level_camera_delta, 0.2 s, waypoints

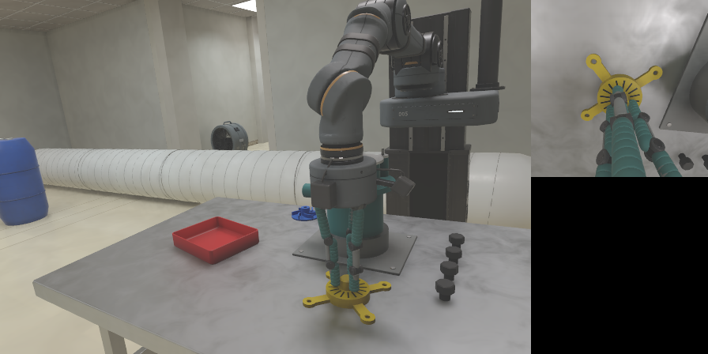R 107 309 524, 0 100 1, -37 0 93, 22. Camera 1104, -2 23 97, 100 9 0

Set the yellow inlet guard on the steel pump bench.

R500501500500499500540
